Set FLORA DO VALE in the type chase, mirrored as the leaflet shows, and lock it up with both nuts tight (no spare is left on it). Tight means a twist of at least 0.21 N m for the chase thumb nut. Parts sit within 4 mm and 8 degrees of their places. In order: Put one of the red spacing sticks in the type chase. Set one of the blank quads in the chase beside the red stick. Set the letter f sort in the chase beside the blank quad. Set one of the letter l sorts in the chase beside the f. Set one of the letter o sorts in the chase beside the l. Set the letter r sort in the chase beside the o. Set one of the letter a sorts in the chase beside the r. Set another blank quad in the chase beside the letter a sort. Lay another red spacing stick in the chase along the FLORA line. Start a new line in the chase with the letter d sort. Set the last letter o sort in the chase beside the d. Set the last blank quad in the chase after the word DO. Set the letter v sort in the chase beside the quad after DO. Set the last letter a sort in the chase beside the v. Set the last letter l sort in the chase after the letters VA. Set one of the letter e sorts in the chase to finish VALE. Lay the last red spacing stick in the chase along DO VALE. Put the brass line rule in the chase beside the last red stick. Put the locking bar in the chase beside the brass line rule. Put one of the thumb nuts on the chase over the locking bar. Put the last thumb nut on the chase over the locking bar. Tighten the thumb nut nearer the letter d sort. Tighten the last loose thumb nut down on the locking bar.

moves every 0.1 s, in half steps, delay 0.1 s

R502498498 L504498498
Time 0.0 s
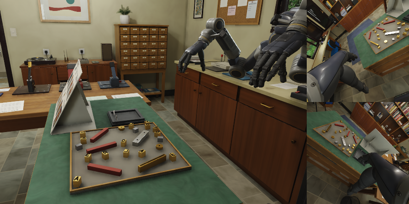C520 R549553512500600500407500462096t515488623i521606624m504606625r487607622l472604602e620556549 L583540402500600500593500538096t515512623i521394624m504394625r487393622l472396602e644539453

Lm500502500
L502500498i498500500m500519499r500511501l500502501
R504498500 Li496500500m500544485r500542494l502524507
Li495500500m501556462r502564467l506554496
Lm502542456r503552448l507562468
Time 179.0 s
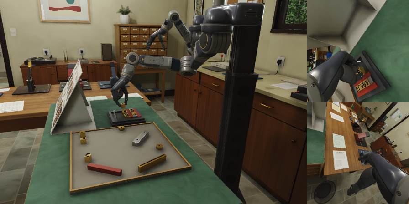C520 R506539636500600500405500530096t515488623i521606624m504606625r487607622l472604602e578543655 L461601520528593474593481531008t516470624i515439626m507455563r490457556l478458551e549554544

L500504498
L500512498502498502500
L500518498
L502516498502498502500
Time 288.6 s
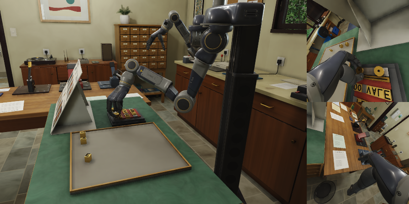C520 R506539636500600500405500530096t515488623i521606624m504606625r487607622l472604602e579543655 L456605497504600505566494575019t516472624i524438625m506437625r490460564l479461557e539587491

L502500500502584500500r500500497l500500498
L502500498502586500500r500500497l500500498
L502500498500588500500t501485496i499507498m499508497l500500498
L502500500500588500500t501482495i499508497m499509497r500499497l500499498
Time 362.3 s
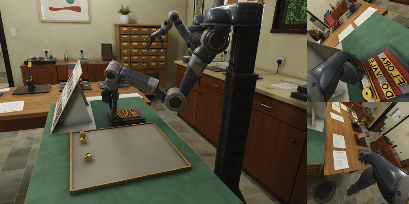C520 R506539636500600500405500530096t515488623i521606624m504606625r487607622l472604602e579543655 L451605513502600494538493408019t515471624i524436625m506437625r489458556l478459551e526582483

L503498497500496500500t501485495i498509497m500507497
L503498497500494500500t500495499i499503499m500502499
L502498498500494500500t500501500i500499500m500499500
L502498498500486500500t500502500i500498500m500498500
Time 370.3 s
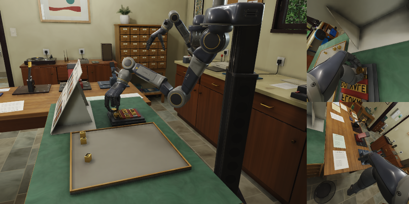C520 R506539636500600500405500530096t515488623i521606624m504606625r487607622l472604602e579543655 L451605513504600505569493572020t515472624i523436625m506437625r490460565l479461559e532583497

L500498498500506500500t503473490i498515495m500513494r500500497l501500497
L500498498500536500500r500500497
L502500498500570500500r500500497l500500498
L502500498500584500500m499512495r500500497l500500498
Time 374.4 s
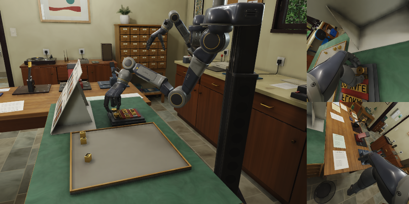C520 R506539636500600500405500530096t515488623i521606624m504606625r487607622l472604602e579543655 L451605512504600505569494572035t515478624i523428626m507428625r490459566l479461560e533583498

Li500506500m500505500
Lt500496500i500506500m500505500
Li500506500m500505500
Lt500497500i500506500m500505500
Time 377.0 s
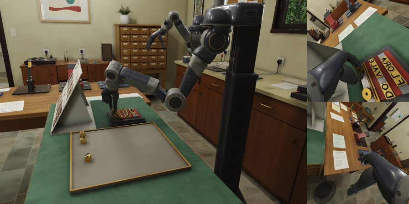C520 R506539636500600500405500530096t515488623i521606624m504606625r487607622l472604602e579543655 L451605513502600494538493408018t517471624i524438625m506437625r490457556l478458551e526582483

L502498498500496500500t500501500i500501500m500501500r500501500l500501500
L502498498500494500500t500502500i500499500m500499500
L502498498500488500500t500502500i500497500m500497500
L503498497500460500500t500503500i500496500m500496500
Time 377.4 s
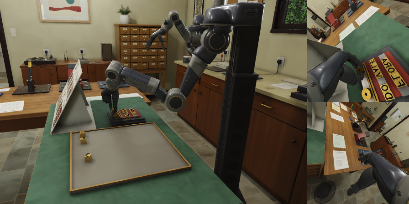C520 R506539636500600500405500530096t515488623i521606624m504606625r487607622l472604602e579543655 L451605513503600494542493409022t517474624i524436626m506436625r490458556l478459551e527582483

L503496497500430500500t500506500i500492500m500493500r500501502l501500501
L501498496500418500500t499504500r500501504l501502503
L500498498500416500500r500501507l501502505
L500498498500416500500l500501503
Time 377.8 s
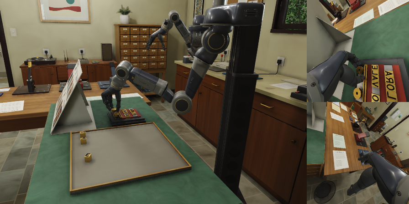C520 R506539636500600500405500530096t515488623i521606624m504606625r487607622l472604602e579543655 L451604513505600496576493436033t516478624i524429626m506430625r490459558l478459552e534586485

L500500498500416502500t499500500r500500504l500500502
L500500498500416502500r500500502l500500502
L502500498500416500500r500500502
L502500498500416500500r500500502
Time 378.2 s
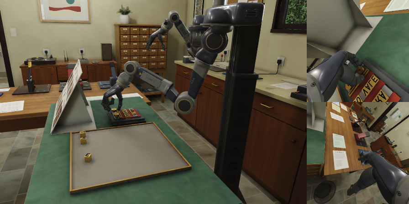C520 R506539636500600500405500530096t515488623i521606624m504606625r487607622l472604602e579543655 L451604513506600500600494502035t515478624i524428626m506428625r490460564l478461556e539587488

L500500498500416500500l500500502
L500498498500416500500
L501500496500420500500
L502500498500450500500l501500501
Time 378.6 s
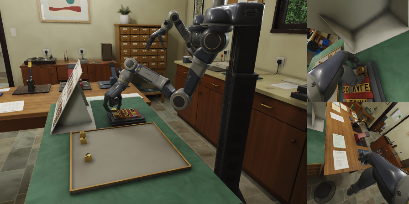C520 R506539636500600500405500530096t515488623i521606624m504606625r487607622l472604602e579543655 L451605513505600504579494561035t515478624i524428626m506428625r490460566l478461559e535585494

L502498498
hold
hold
Lt500496500i500505500m500504500
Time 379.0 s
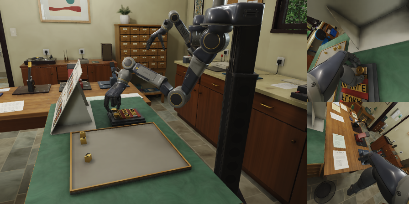C520 R506539636500600500405500530096t515488623i521606624m504606625r487607622l472604602e579543655 L451605513504600505569494572035t515478624i524428626m506428625r490460566l479461559e532583497

Li500506500m500505500
Lt500496500i500506499
Lt500496500i500506499m500505500
Li500506500m500505500
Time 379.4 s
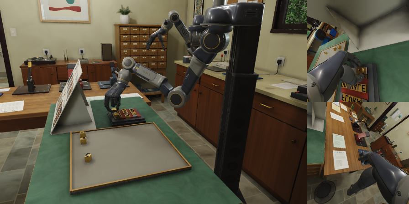C520 R506539636500600500405500530096t515488623i521606624m504606625r487607622l472604602e579543655 L451605513504600505569493572026t515475624i524433626m506433625r490460566l479461559e532583497

Lt500497500i499499500m500505500
Lt500501500i499500500m501500500
Lt500490497i499505498m500504498r500500499l500500499
Lt501482494i499511497m500508496r500500497l500500497
Lt501483496i499510498
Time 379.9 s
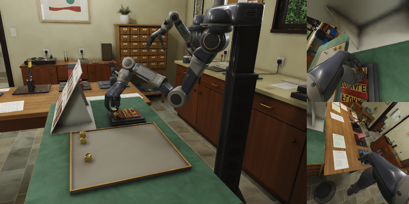C520 R506539636500600500405500530096t515488623i521606624m504606625r487607622l472604602e579543655 L451605513504600505569493572022t515473624i524435625m506436625r490460566l479461559e532583497

L500500498500504500500t502482495i498510497m499509497r500500497
L500500498500528500500r500500497l501499498
L500500498500556500500m500508497l501499498
L500500498500568500500t501482494r500500497l501499498
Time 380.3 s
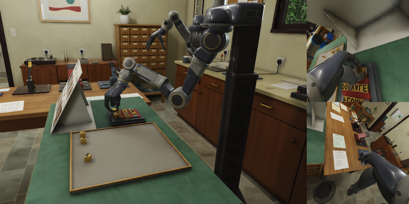C520 R506539636500600500405500530096t515488623i521606624m504606625r487607622l472604602e579543655 L451605512505600504579493561019t517471624i524436625m505438625r490460561l479460555e533584496

L500500500502570500500t498481494i499510497r500500497l500500498
L500500502502570500500t497478492i498512496m500508496l500500498
L502500502502570502500t496476491i498514496m500509496r500499497l500500498
L502500502502570502500t495475490i498514495l500499498
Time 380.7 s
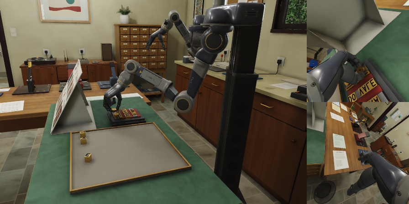C520 R506539636500600500405500530096t515488623i521606624m504606625r487607622l472604602e578543655 L451605512507600501599493513018t521470624i524436625m505439624r491460558l479460553e538587490

L501498504500570500500t493475491
L501498504500572500500t490476491i498515495r499499499
L501498504502568500500
L503498505502542500500t487476491r499498499l500499500
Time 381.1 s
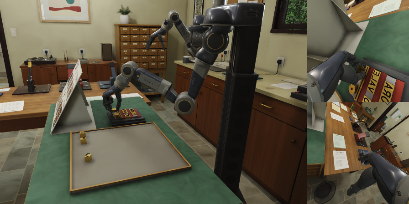C520 R506539636500600500405500530096t515488623i521606624m504606625r487607622l472604602e578543655 L451605512506600497592494462016t524469623i524435625m504441624r490459556l479459551e538587486

L503498505502516498500
L505498507502506498500t483476491
hold
Lt489481493i499512496m501504497
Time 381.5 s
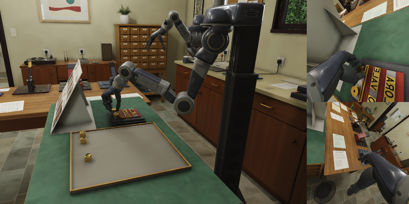C520 R506539636500600500405500530096t515488623i521606624m504606625r487607622l472604602e579543655 L451605512505600497587494452016t525469624i524435626m504441624r490457556l478458551e537587485

L505498507500500498500t495494498i500504499m501501499
L505498507500498498500t500501500i500499500m500499500
L503496507500496498500t500503500i499498500m500498500
L503496507502490498500t499503500i499497500m500496500
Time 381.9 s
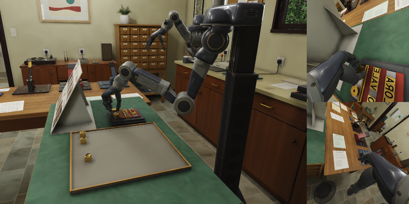C520 R506539636500600500405500530096t515488623i521606624m504606625r487607622l472604602e579543655 L451605512506600497588494454018t526471624i524433626m504441624r490457556l478458551e537587485

L504498501500462500500t500504500i500496500m500496500
L503500497500432500500t495506501i500495500m501490501r500502504l501502503
L503498497500420500500t493505501i500497500m501490501r500501504l500501503
L503500497500416500500t492503501m502493501r500502507l501502505
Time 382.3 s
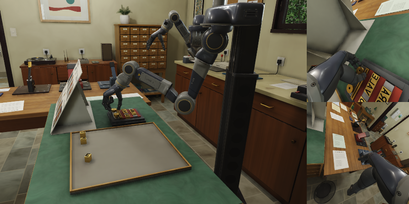C520 R506539636500600500405500530096t515488623i521606624m504606625r487607622l472604602e579543655 L451604513506600500599494487030t523476624i524429626m504432625r490458558l479459553e539587487

L501500496500416500500t494501500l500501502
L500500498500416500500t496501500m501500500r500500504l500500502
L500500498500416500500r500500502l500500502
L503500497498424500500r500500502
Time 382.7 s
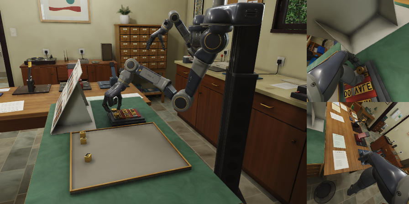C520 R506539636500600500405500530096t515488623i521606624m504606625r487607622l472604602e579543655 L451605513505600504587493549035t516478624i524428626m506428625r490459564l478460556e537586492

L502500498498452500500
Lr500500502l500500501
L501498496l500500501
hold
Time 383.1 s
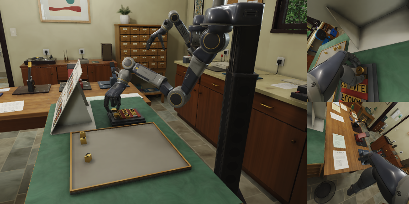C520 R506539636500600500405500530096t515488623i521606624m504606625r487607622l472604602e579543655 L451605513504600504569494572035t515478625i524428626m506428625r490460566l478460558e532583497

hold
Ll501501501
Lt500494500i500506500m500505500
hold
Li500506500m500505500
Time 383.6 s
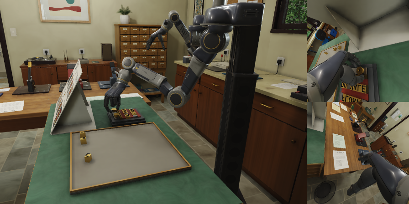C520 R506539636500600500405500530096t515488623i521606624m504606625r487607622l472604602e579543655 L451605512504600504569494572030t515476625i524431626m506430625r490459567l479461559e532583497

Lt500495500i500506500m500505500
Lt499500500i500506500m500505500
L502500498i500506500m500505500
Lt500497499i500502499m500501499
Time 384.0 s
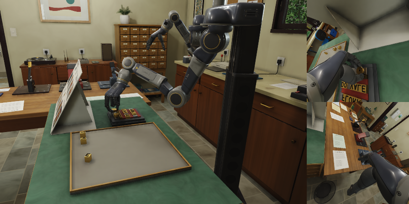C520 R506539636500600500405500530096t515488623i521606624m504606625r487607622l472604602e579543655 L451605512504600504569494572022t515474625i524437626m506436626r490459567l479461559e532583497

Lt501485497i499506498m500504498r500500498l500500499
Lt502475492i498510496m500509496r500500497l500500497
Lt503470489i497515495m500513495l501500497
L502498498502512500500m499513494r500500497
L502500498502532500500i497516494m499514494r500500497l501499497
